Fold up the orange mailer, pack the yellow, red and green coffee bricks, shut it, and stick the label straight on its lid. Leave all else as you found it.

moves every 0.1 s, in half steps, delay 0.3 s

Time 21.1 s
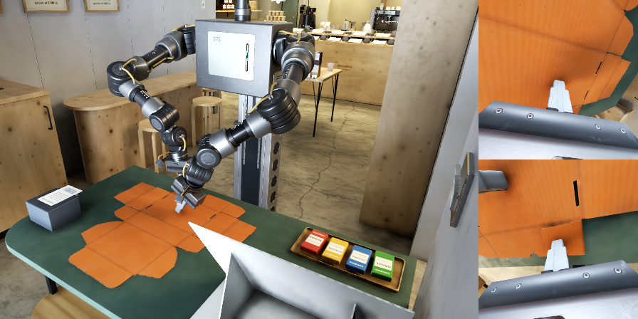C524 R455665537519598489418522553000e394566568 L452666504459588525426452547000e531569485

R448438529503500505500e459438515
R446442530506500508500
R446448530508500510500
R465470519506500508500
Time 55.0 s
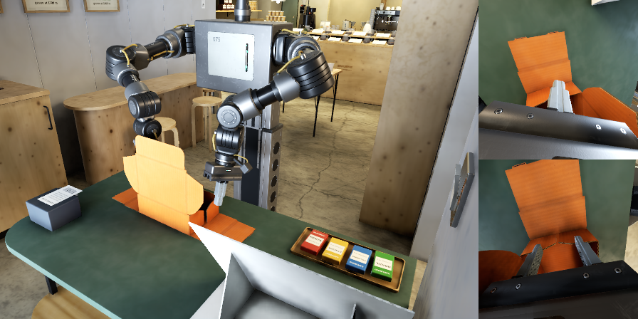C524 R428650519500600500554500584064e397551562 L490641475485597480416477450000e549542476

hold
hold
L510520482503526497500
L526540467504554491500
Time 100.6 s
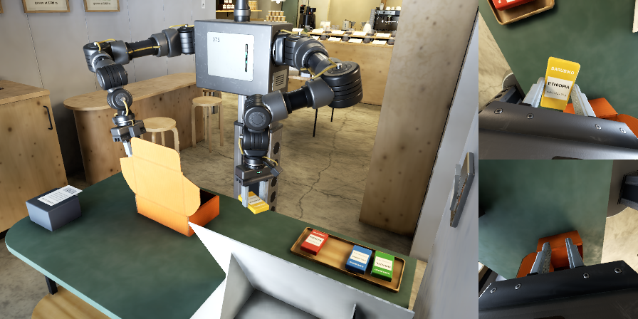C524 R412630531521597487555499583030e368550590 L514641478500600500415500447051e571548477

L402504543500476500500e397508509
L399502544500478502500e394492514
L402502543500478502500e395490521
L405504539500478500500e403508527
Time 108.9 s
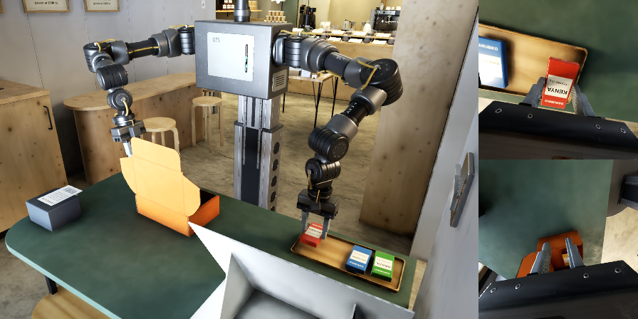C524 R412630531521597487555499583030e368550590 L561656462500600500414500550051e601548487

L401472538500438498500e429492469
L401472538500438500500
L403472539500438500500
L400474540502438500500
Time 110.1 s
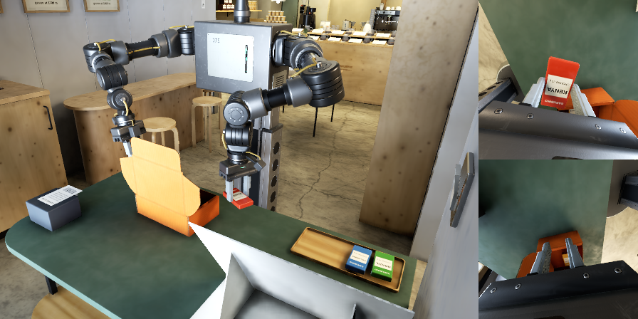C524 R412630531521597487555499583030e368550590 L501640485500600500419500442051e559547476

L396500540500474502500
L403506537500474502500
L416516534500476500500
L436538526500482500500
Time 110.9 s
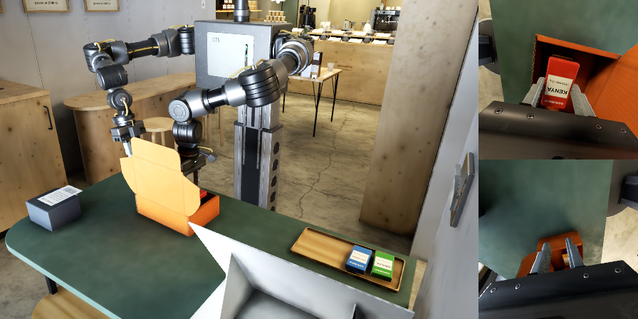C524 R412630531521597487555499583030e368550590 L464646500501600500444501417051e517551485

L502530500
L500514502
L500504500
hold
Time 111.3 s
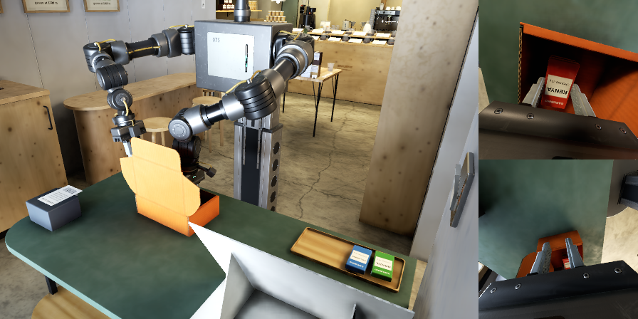C524 R412630530521597487555499583030e368550590 L463659500500600501444501417051e515560488

hold
hold
L500500500500498500511
hold
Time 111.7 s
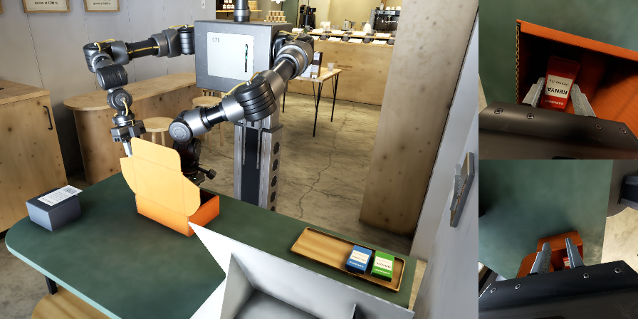C524 R412630531521597487555499583030e368550590 L463660500500600500444500417051e515562488

hold
hold
L500492500
L500454500e500462490
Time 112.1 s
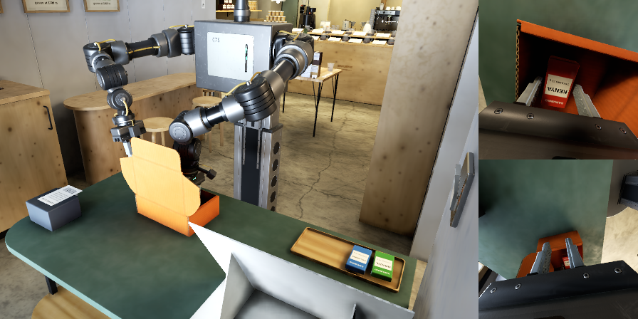C524 R412630531521597487555499583030e368550590 L463660500500600500445500416062e515562488

L502416499500504500500
L518408494500514500500
L536424488500528500500
L564454474500548500500
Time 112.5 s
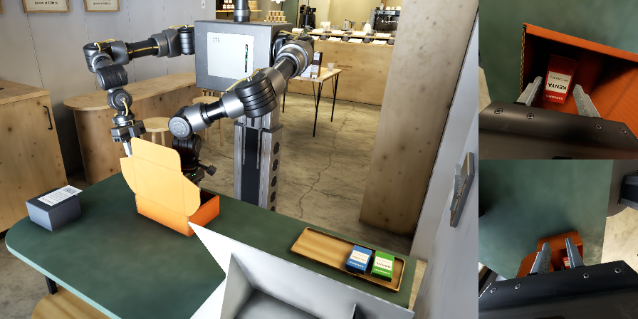C524 R412630531521597487555499583030e368550590 L463654500500600500445500417062e515559488

L586480465500566498500
L600496460500576498500
L602498458500582500500
L602500458500582500500e595474481
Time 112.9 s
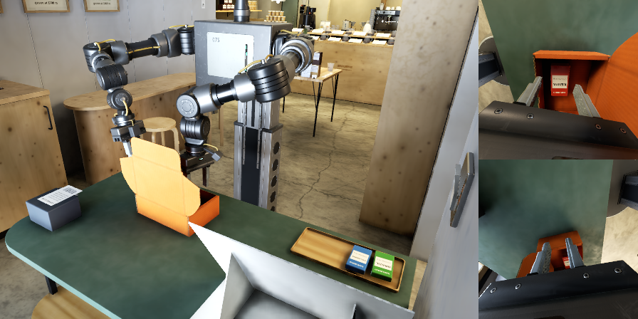C524 R412630531521597487555499583030e368550590 L473640496500600500425500434062e524547482

L602498458500582500500
L602498458500582498500
L602500458500582498500
L603500456502582500500
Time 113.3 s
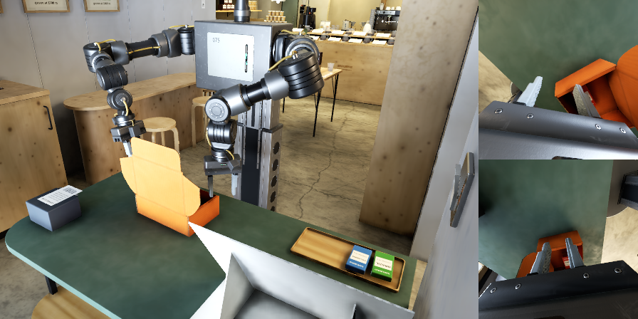C524 R412630531521597487555499583030e368550590 L494640487500600500401500487062e544542477

L604500459502582500500e599482509
L602500458500580500500
L602502458498576500500e596498518
L603504456500568500500e593506524
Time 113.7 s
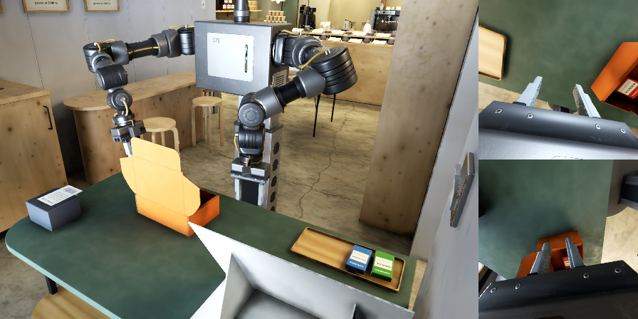C524 R412630531521597487555499583030e368550590 L516640478500600501411500545062e565538476

L603506456500562500500e586512528
L601510454500554500500e580516529
L601512456500548500500e569512530
L599512455500544500500
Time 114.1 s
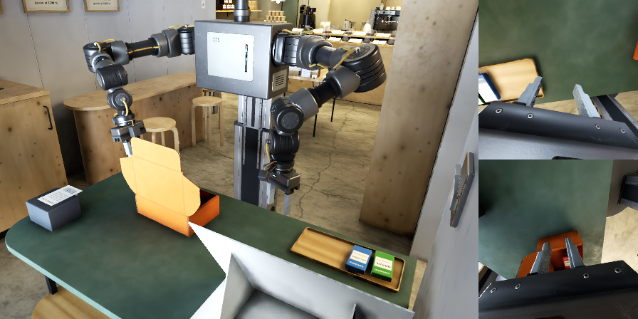C524 R412630531521597487555499583030e368550590 L537641469500600501446500584062e584537480

L597512455498542500500e551512526
L599514455498542500500
L601514454500542500500
L599514453500540500500
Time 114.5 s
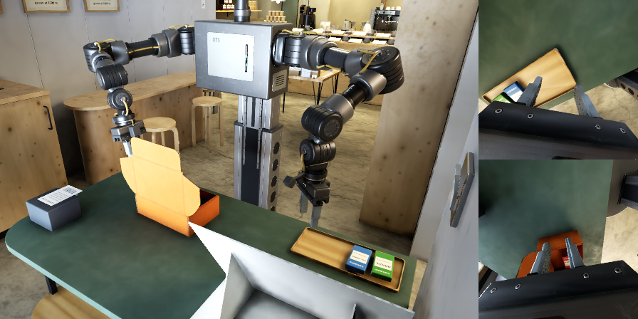C524 R412630531521597487555499583030e368550590 L559643459500600501478499597062e600539486

L599514455500540500500
L599514453498542500500
L599514453498542500500
L599512455498540500500
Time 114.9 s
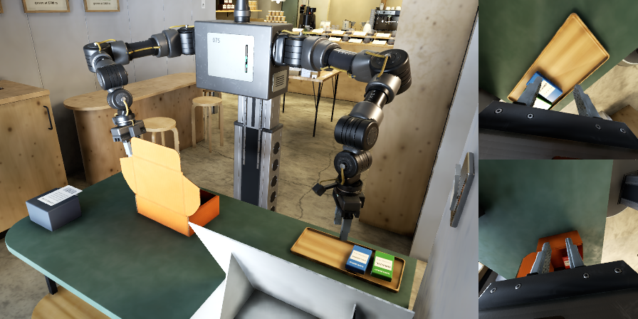C524 R412630531521597487555499583030e368550590 L580646449500600501507499600062e607541490

L592512458500538500500e475508486
L558508472500524498500e475502486
L519502488499510498500e487496493
Le500498500
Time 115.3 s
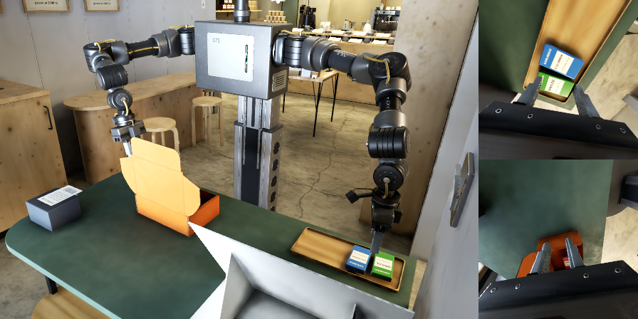C524 R412630531521597487555499583030e368550590 L601649439499600500536500593062e608544491

hold
hold
L500506500500500500540
L500514502500500500540
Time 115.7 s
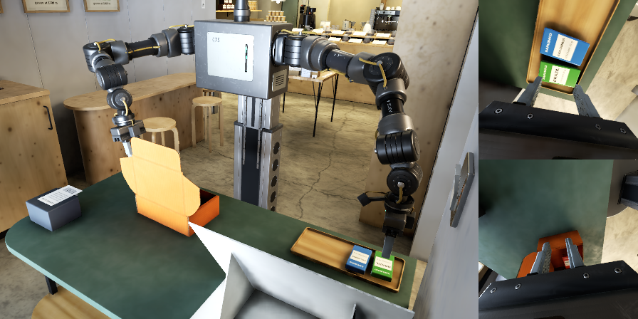C524 R412630531521597487555499583030e368550590 L606650437500600500544500590062e604544489

L500518502500500500540
L500518502500500500533
L500518502
L501518502
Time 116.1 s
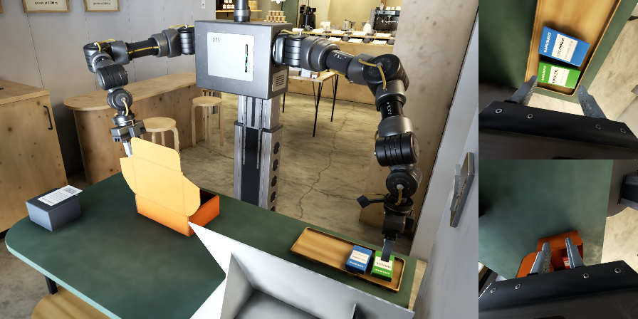C524 R412630531521597487555499583030e368550590 L606652437500600500544500590085e604545489

L500520500
L500522500
L500528500
L500532502
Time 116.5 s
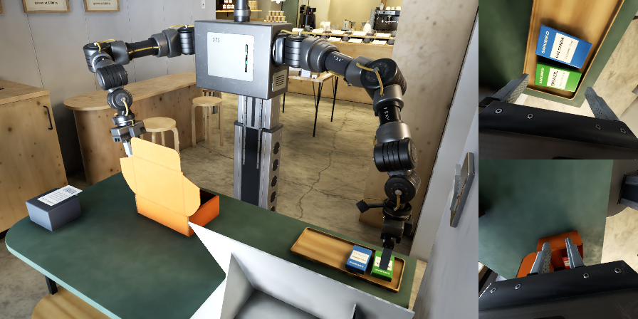C524 R412630531521597487555499583030e368550590 L606656437500600500544500590110e603547488

L500530502
L500522500
L500512500
hold
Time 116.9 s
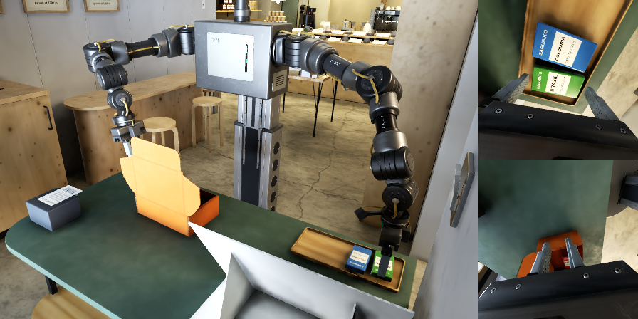C524 R412630531521597487555499583030e368550590 L606662437500600500544499590110e601552487

hold
hold
L500500500500500500478
hold
hold
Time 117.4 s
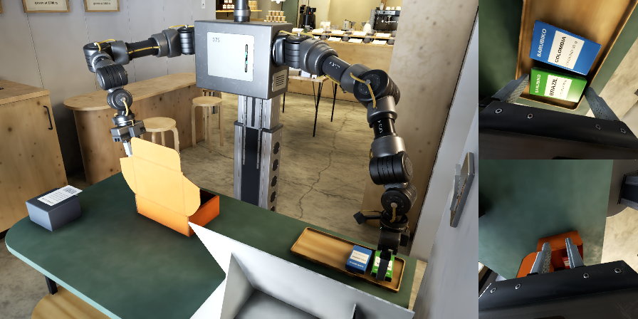C524 R412630531521597487555499583030e368550590 L606664437500600500544500590110e599554487

hold
hold
hold
L500494500
L500472500
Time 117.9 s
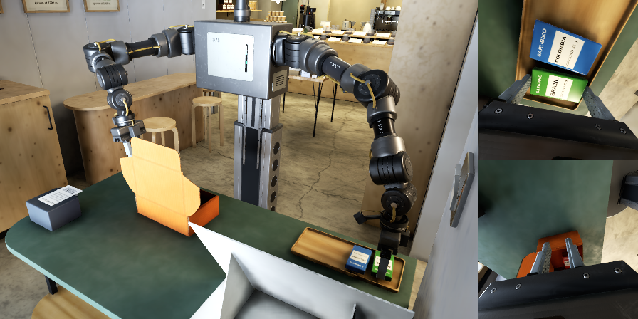C524 R412630531521597487555499583030e368550590 L606665437500600500544500590099e599554487

L495448503500498500500
L477444511500490500500
L454454522500480500500
L429468533500472500500
L413476539500464500500e522488513
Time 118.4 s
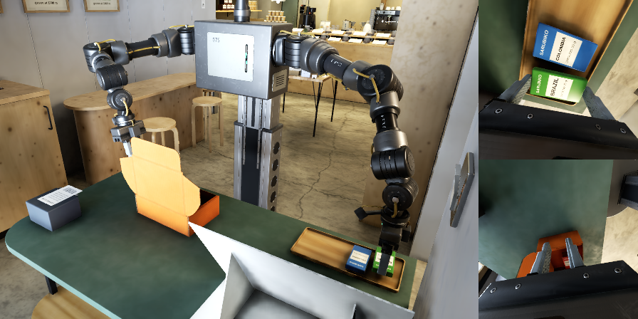C524 R412630530521597488555499583030e368550590 L606659437500600500543500590099e602550488

L406480544500462500500
L403480545502462500500
L402480543501460502500
L402480543500460502500
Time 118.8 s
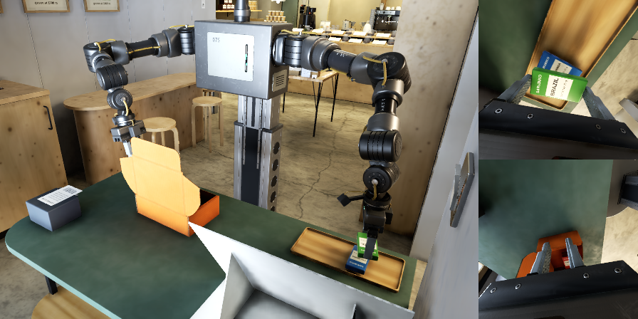C524 R412630531521597487555499583030e368550590 L592651444501600499525500597099e608544490

L404482543500462500500
L404482543502462500500
L403480545502460500500e456494475
L403480545500460500500e451494474
